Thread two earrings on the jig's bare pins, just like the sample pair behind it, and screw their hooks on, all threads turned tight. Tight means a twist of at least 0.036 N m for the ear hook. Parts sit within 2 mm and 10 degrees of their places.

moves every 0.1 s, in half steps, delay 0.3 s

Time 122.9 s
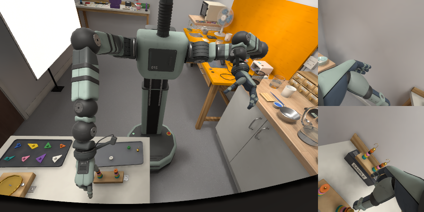C543 R457640300500600503504503400050t514496605i513582606m506537562r492534555e446548380 L586581357443552437423492563080t513510603i518411604m503411605r489410602e640565443

R489500524
R499500526t498499500
R508498522t498498499
R515498517
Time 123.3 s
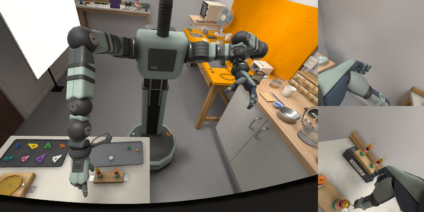C543 R452640302500600503504503400048t514499605i513582606m506537562r492534555e444548381 L586580357443552437423492563080t513510603i518411604m503411605r489410602e640565443

R520498510t500498499
R522498501
R520500492
R515500485t502499500
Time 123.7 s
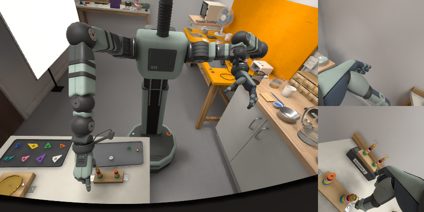C543 R454640306500600503504503400049t511498604i513582606m506537562r492534555e443545383 L585580357443552437423492563080t513510603i518411604m503411605r489410602e640565443

R506498481
R496498481t502501501
R487498483
R480500490t500502501
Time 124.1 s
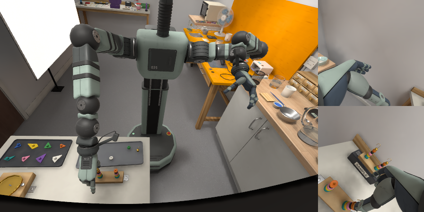C543 R459640303500600503504503400051t512495604i513582606m506537562r492534555e446546381 L586580357443552437423492563080t513510603i518411604m503411605r489410602e640565443

R476500499t499502501
R476500507t499502500
R479498514t498502500
R484498519
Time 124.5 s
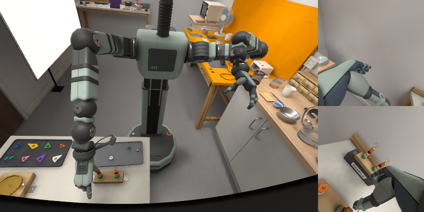C543 R456640300500600503504503400050t514496605i513582606m506537562r492534555e446549380 L586581357443552437423492563080t513510603i518411604m503411605r489410602e640565443

R495500524
R503498523t498498499
R505498517
hold
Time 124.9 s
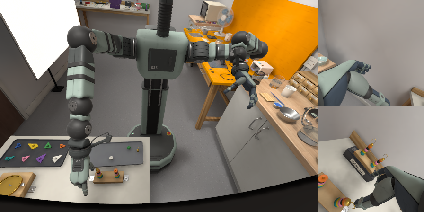C543 R452640303500600503504503400047t513499605i513582606m506537562r492534555e443547381 L586580357443552437423492563080t513510603i518411604m503411605r489410602e640565443

Rt501497500
Rt501497500
R499498504498500500500
R505494507486500499500t502498500
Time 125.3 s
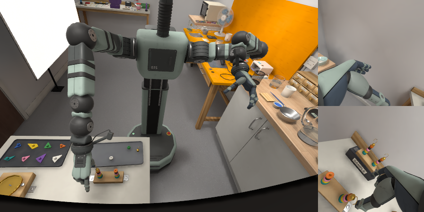C543 R453640305500600503504503400048t511499604i513582606m506537562r492534555e443545382 L586580357443552437423492563080t513510603i518411604m503411605r489410602e640565443

R512492513474500499500
R516492511472500498500t503499500e484494509
R517492508474500499500t504499500
R516494499482500498500
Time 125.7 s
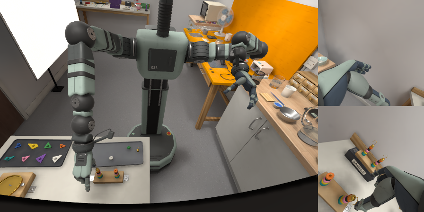C543 R454640305500600496504496400050t511496604i513582606m506537562r492534555e442545383 L586580357443552437423492563080t513510603i518411604m503411605r489410602e640565443

R516498491490500500500t505500500
R513498486
R509498486t506504501
R506498489t506506501
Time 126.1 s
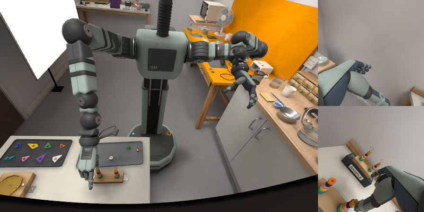C543 R457639306501598480504480402053t510494604i513582606m506537562r492534555e439544385 L585580357443552437423492563080t513510603i518411604m503411605r489410602e640565443

Rt506508502
Rt506509502
Rt506510502
Rt506512502
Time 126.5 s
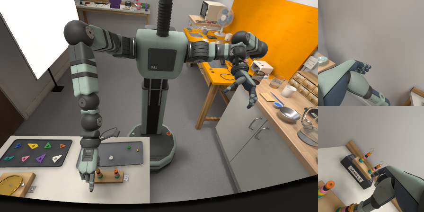C543 R457639304500598479505479402055t510491603i513582606m506537562r492534555e441545384 L585580358443552437423492563080t513510603i518411604m503411605r489410602e640565443

Rt506513502
Rt506513502
R504496493t506514502
hold
